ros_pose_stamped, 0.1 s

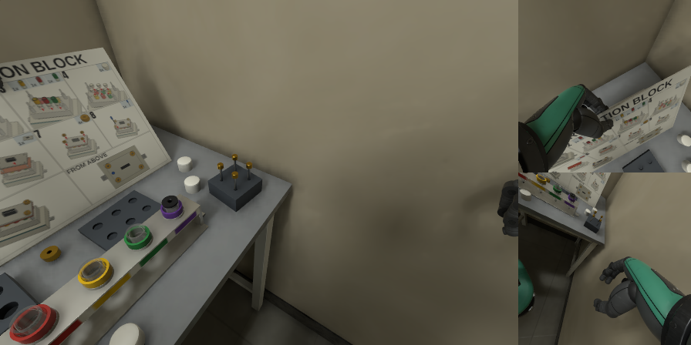R 276 -363 189, 0 0 -100, 87 49 0, 38, tips 15 20 124, 23 73 125, 7 74 125, -10 40 66, -22 39 60. L 666 370 243, -1 -47 -88, -69 -64 35, 1, tips 16 -34 125, 21 -51 126, 5 -50 123, -12 -48 122, -28 -50 109. Base. Head -10 27. Camera 193 -16 390, 75 -16 -65, -17 -98 4
right_pose: {position: {x: 0.2756, y: -0.3633, z: 0.1886}, orientation: {x: 0.505, y: 0.863, z: 0.000, w: 0.001}}
right_gripper: {position: 0.0383}
right_thumb: {thumb_x: 0.0149, thumb_y: 0.0200, thumb_z: 0.1241}
right_index: {index_x: 0.0235, index_y: 0.0731, index_z: 0.1255}
right_middle: {middle_x: 0.0068, middle_y: 0.0737, middle_z: 0.1249}
right_ring: {ring_x: -0.0099, ring_y: 0.0402, ring_z: 0.0658}
right_little: {little_x: -0.0216, little_y: 0.0391, little_z: 0.0597}
left_pose: {position: {x: 0.6655, y: 0.3705, z: 0.2432}, orientation: {x: 0.900, y: -0.361, z: 0.086, w: 0.228}}
left_gripper: {position: 0.0011}
left_thumb: {thumb_x: 0.0159, thumb_y: -0.0341, thumb_z: 0.1246}
left_index: {index_x: 0.0211, index_y: -0.0508, index_z: 0.1256}
left_middle: {middle_x: 0.0047, middle_y: -0.0497, middle_z: 0.1234}
left_ring: {ring_x: -0.0123, ring_y: -0.0475, ring_z: 0.1216}
left_little: {little_x: -0.0279, little_y: -0.0497, little_z: 0.1094}
base: {forward: 0.0000, left: 0.0000, turn_left: 0.000}
head: {pan: -0.175, tilt: 0.469}

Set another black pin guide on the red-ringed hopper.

right_pose: {position: {x: 0.2756, y: -0.3633, z: 0.1887}, orientation: {x: 0.505, y: 0.863, z: 0.000, w: 0.001}}
right_gripper: {position: 0.0385}
right_thumb: {thumb_x: 0.0147, thumb_y: 0.0202, thumb_z: 0.1242}
right_index: {index_x: 0.0234, index_y: 0.0731, index_z: 0.1255}
right_middle: {middle_x: 0.0067, middle_y: 0.0737, middle_z: 0.1248}
right_little: {little_x: -0.0214, little_y: 0.0392, little_z: 0.0598}
left_pose: {position: {x: 0.6655, y: 0.3705, z: 0.2429}, orientation: {x: 0.900, y: -0.360, z: 0.086, w: 0.228}}
left_gripper: {position: 0.0047}
left_thumb: {thumb_x: 0.0159, thumb_y: -0.0321, thumb_z: 0.1246}
left_index: {index_x: 0.0211, index_y: -0.0528, index_z: 0.1256}
left_middle: {middle_x: 0.0047, middle_y: -0.0521, middle_z: 0.1236}
left_ring: {ring_x: -0.0124, ring_y: -0.0499, ring_z: 0.1218}
left_little: {little_x: -0.0279, little_y: -0.0536, little_z: 0.1094}
base: {forward: 0.0001, left: 0.0001, turn_left: 0.000}
